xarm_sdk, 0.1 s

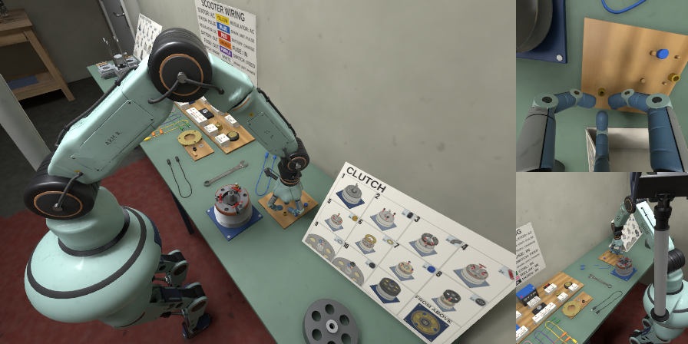R 467 -212 48, -1 1 -100, 93 -37 -1, 20, tips 0 -18 133, 16 9 133, -16 9 133. Base. Camera 109 -535 736, 41 55 -73, 79 -61 -2
arm.set_servo_cartesian([466.6, -212.0, 48.1, -179.5, -0.5, 68.1])
arm.set_gripper_position(121)
arm.move_thumb(0.0, -18.1, 132.6)
arm.move_index(15.6, 9.1, 132.8)
arm.move_middle(-15.6, 9.3, 132.7)
base.move(0.0, 0.0, 0.0)

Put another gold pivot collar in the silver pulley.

arm.set_servo_cartesian([466.7, -212.1, 37.1, -179.9, -0.4, 68.0])
arm.set_gripper_position(120)
arm.move_thumb(0.0, -18.2, 132.7)
arm.move_index(15.8, 9.3, 132.9)
arm.move_middle(-15.5, 9.3, 132.8)
base.move(-0.1, 0.0, 0.0)
